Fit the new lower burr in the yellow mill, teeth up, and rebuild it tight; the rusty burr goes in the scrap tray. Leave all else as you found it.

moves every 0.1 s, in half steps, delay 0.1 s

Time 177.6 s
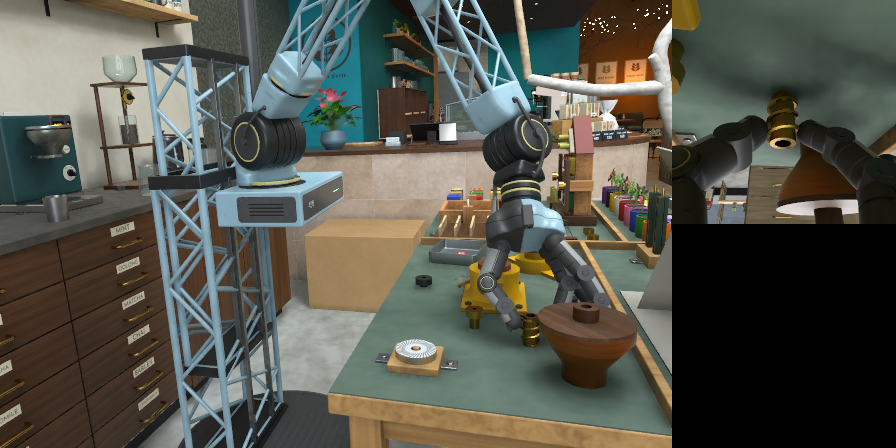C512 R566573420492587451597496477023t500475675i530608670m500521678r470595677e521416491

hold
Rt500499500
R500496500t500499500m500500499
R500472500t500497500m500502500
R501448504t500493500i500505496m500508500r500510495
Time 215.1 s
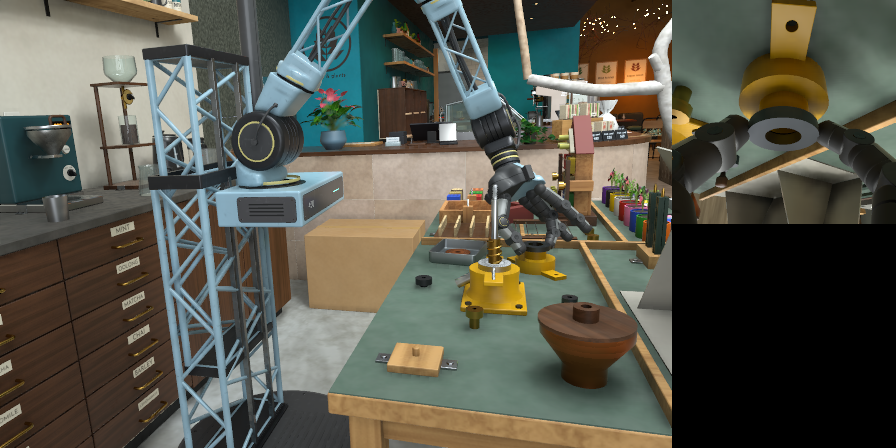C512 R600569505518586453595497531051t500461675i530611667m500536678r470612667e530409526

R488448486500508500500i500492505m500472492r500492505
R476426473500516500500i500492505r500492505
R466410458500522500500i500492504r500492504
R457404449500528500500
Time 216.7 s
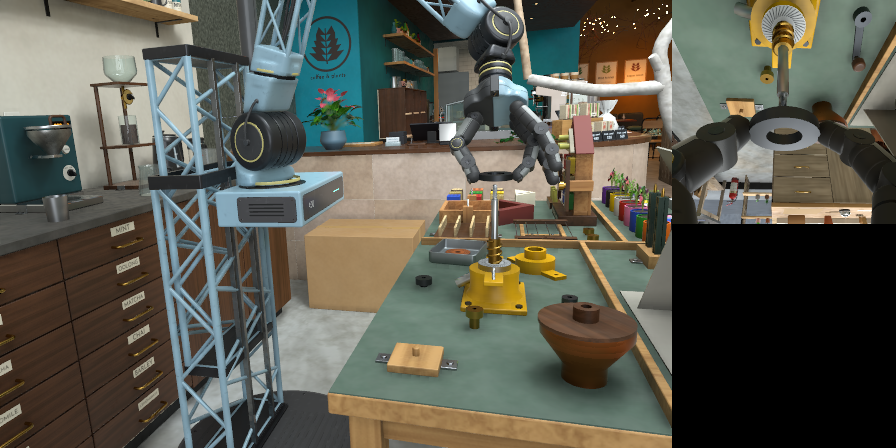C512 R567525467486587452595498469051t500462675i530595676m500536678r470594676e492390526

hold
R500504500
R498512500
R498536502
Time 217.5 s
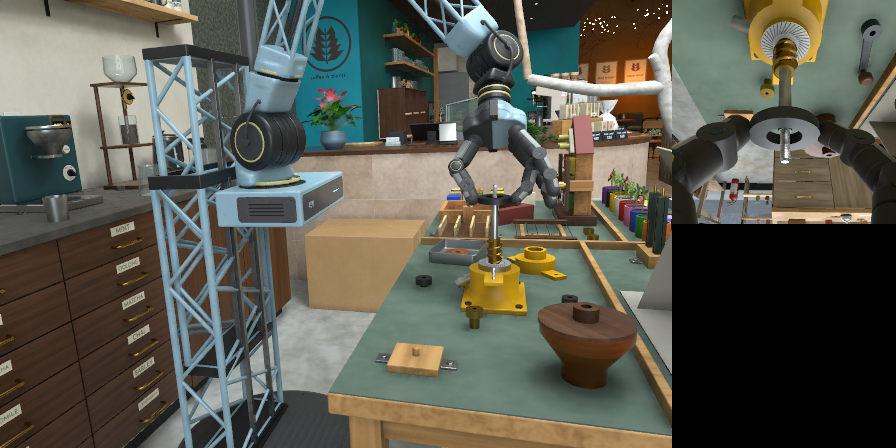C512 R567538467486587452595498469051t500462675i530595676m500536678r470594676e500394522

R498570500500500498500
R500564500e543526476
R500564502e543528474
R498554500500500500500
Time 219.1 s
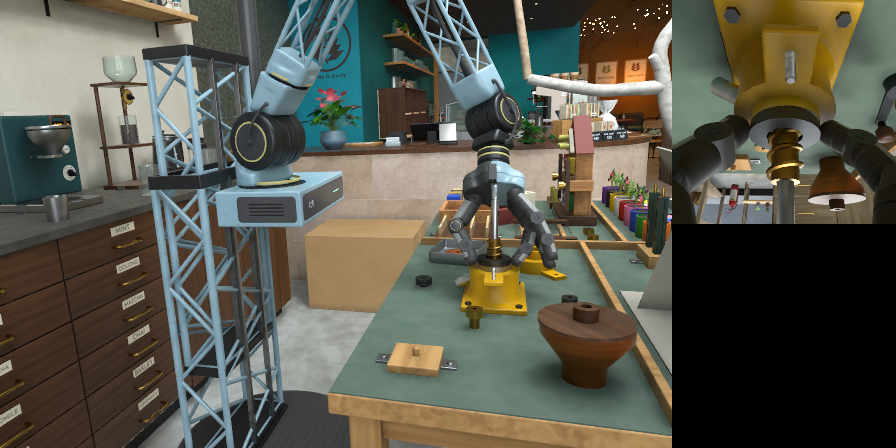C512 R567563467486587452595497468056t500460676i530595676m500539678r470594676e518404513

R500480502t500493500i500512494m500506500r500512494
R505464505500498500500t500489500i500517491m500510500r500516491
R519466524500492500500t500488500i500516490m500511500r500520488
R541482545500484500500t500488500i500515489m500511500
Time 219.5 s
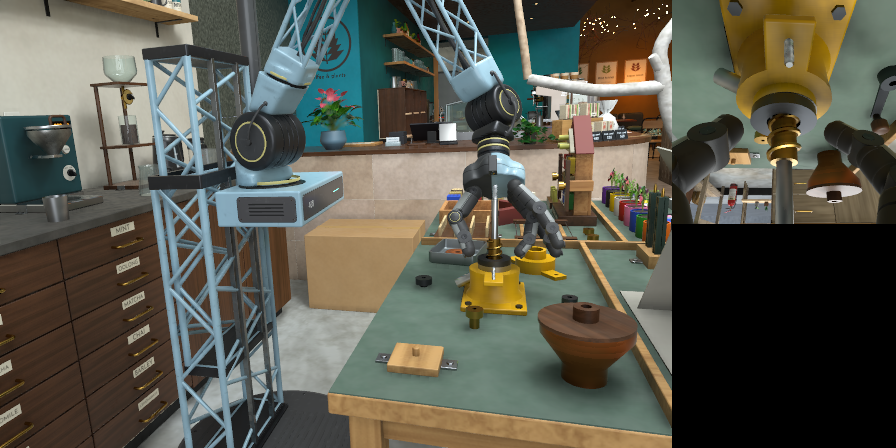C512 R568557469488587452596497471073t500451676i530610668m500548678r470610667e514401516

R560496570500474500500t500489500i500513490m500511500r500510493
R570502583500464502500t500492500r500508494
R575506590500456502500i500505496r500507495
R577512590500454500500i500503498e523508521
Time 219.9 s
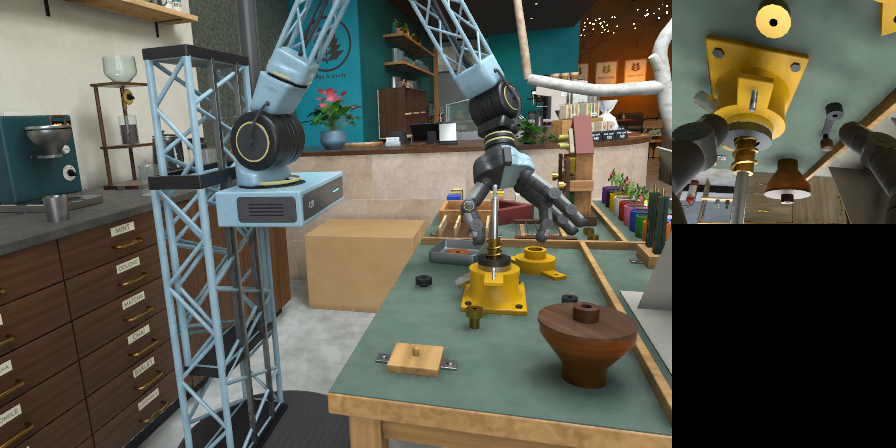C512 R581557483497587450600498491093t500441676i530623659m500557678r470621660e517402520

R575516589500454498500e529512516
R570522583500458500500e535516517
R558532567500470500500e540522515
R541538545502480500500
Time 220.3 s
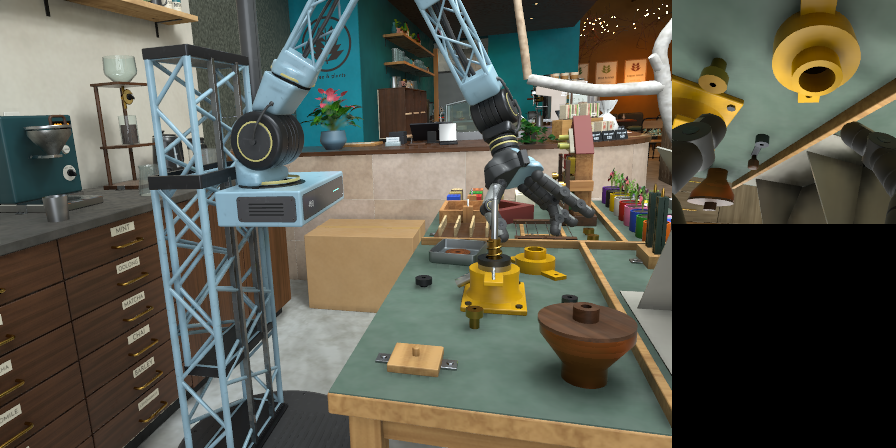C512 R596561501512586451597499522095t500440676i530625657m500558678r470625657e524404524

R519526522502490498500
hold
R498500500
hold
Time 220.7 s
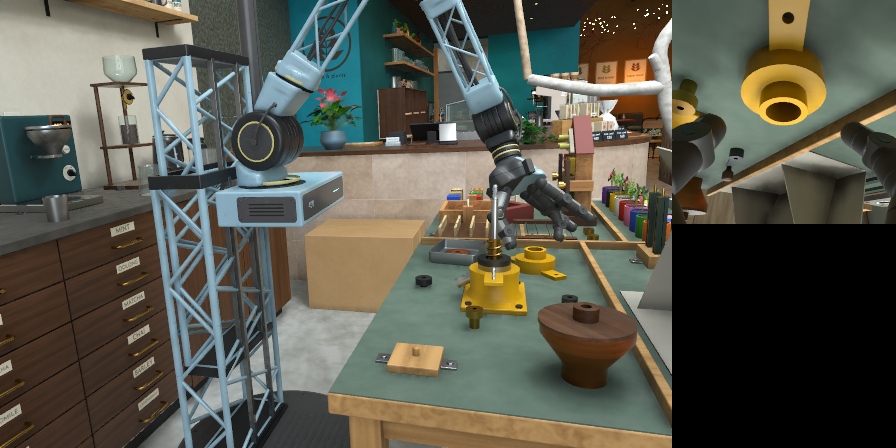C512 R600566506516586452596498528095t500440676i530625657m500558678r470624657e529408526

hold
hold
R500514500
R502530500
R502540500
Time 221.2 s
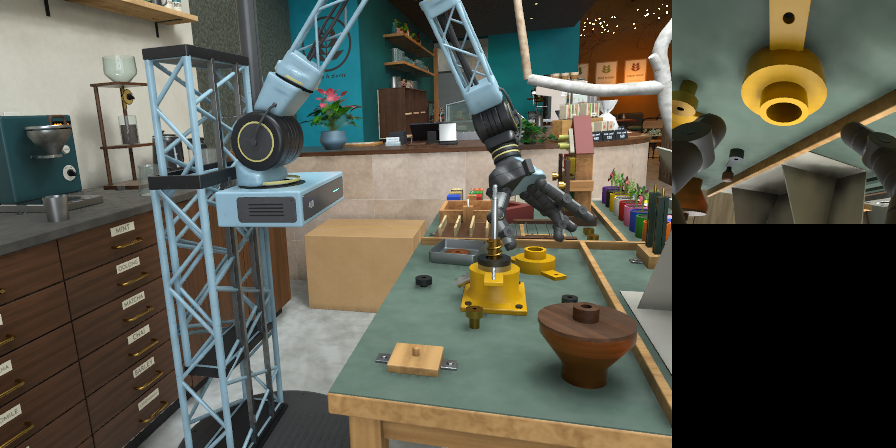C512 R600567506516587453596498528095t500440676i530625657m500558678r470624657e530408526

R502540500
R500534500
R500526500
R498514500
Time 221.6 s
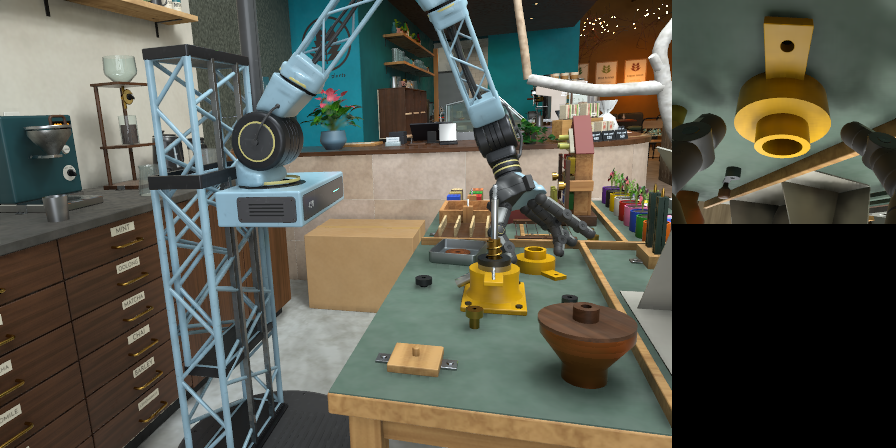C512 R601576505516587453596498528095t500440676i530625657m500558678r470624657e537414526

hold
hold
R500498502500498500500t500502500m500498500
Rt500506500m500495500
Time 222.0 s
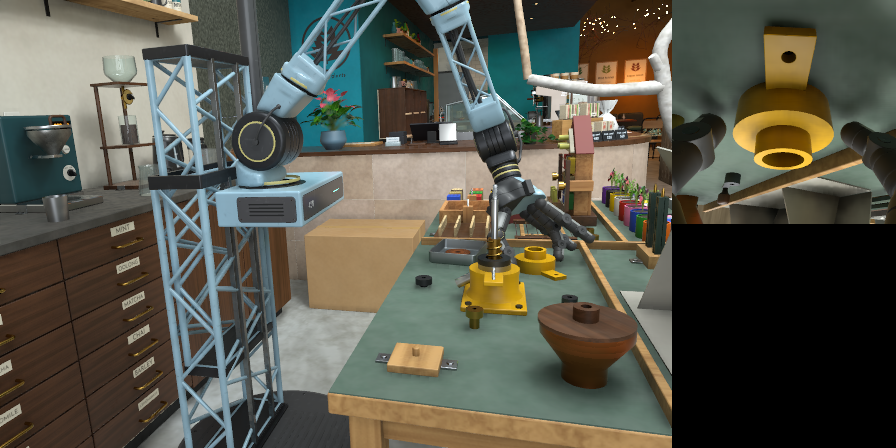C512 R600577506516587453596498528095t500440676i530625657m500558678r470624657e537414526

Rt500509500m500491500
Rt500511500m500489500
Rt500509500m500490500
Rt500499500m500495500
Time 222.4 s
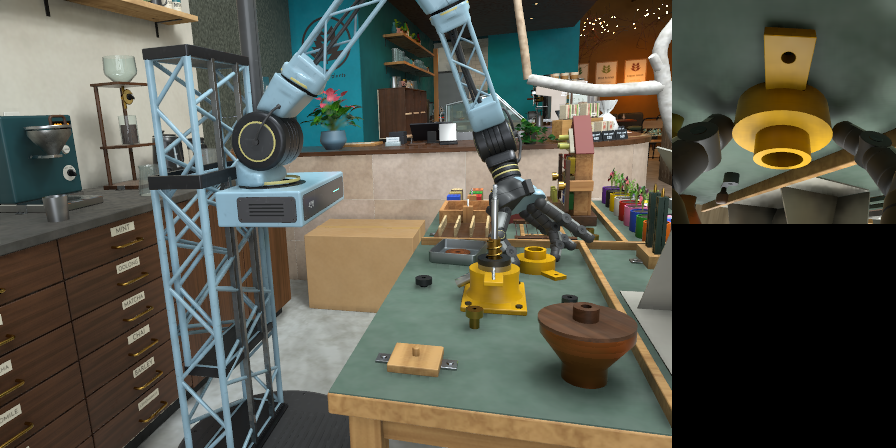C512 R601577506516587453596498529077t500448676i530625657m500548678r470624657e537414526

Rt500503500m500494500
Rt500511499i500496503m500483498r500497503
Rt500520497i500492507m500472494r500493506
R500498498t500521497m500470493r500491508
R500494500t500522497i500492506m500468493r500490508
R500486500i500492506r500492506
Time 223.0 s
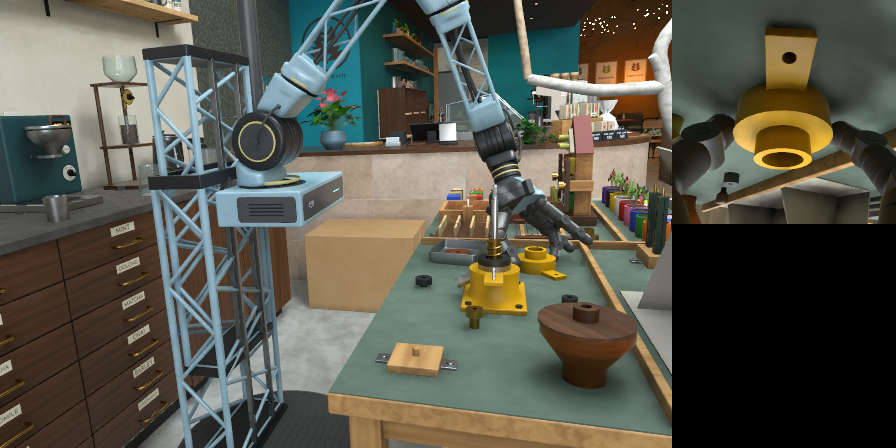C512 R601577506516587453596498529073t500450676i530619662m500547678r470618663e537414526

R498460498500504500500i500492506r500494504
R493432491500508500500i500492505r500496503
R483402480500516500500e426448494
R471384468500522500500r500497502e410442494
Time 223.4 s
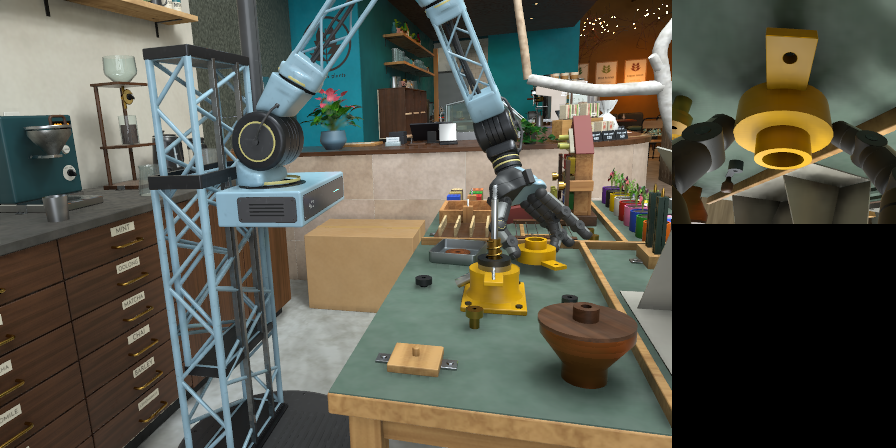C512 R600569505515587452596498526073t500450676i530610669m500547678r470609669e531409526

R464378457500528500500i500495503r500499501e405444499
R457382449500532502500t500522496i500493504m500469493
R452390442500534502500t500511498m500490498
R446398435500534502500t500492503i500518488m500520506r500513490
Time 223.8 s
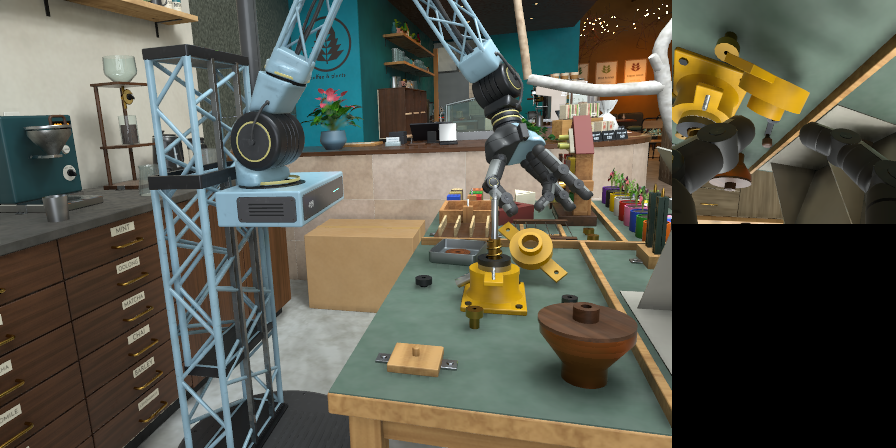C512 R593544497506587450600497508028t500467674i530603673m500519672r470608670e512398526

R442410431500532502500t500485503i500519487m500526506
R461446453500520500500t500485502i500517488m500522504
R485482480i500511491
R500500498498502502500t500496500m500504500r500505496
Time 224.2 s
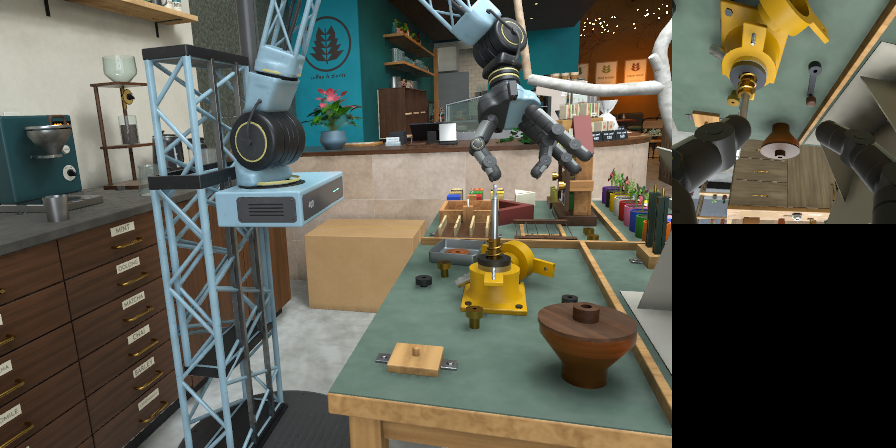C512 R582526484496587451599497487057t500459676i530618663m500539678r470618663e497391528

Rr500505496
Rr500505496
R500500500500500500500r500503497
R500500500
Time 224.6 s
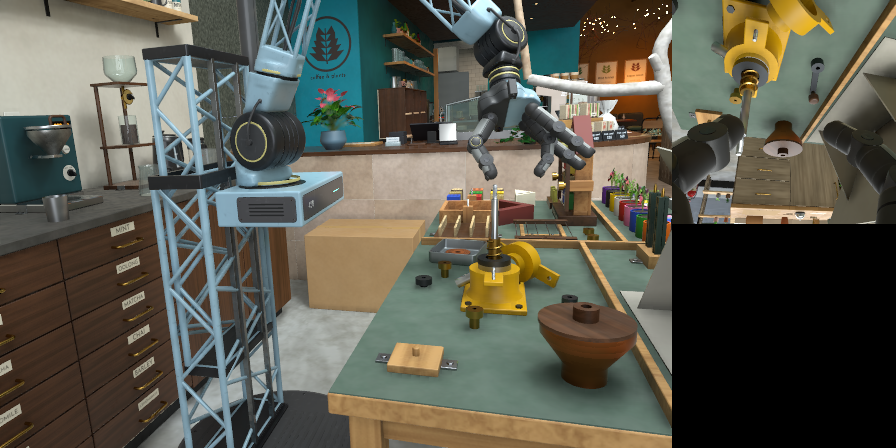C512 R582526484495587450599498487065t500455676i530625657m500543678r470623659e497391528

R500506500504504499500t500497500m500502500
R500526498514516496500t500494500m500506500
R501546496525528494500t500491500m500509500
R501554494537540489500t500489500m500511500
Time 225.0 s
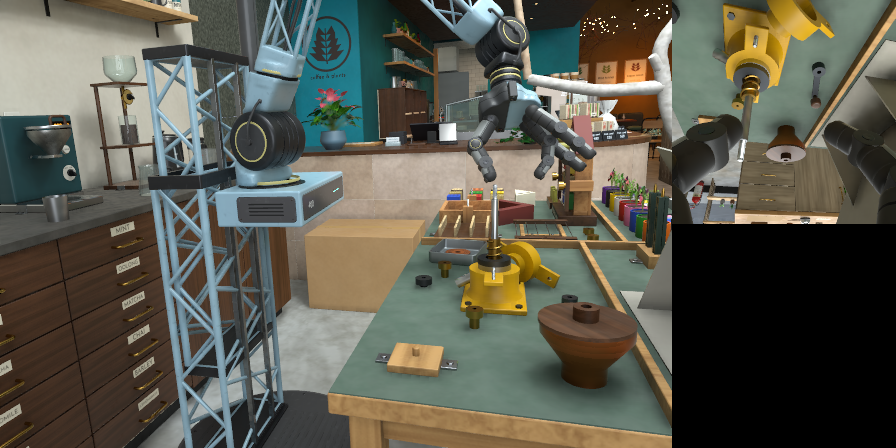C512 R582528484494589454598497482069t500453676i530625657m500545678r470624657e499392527

R499556494542548484500t500488500m500512500
R497554494543550478500t500490500m500509500
R497554494541550474500
R495556497538550470500
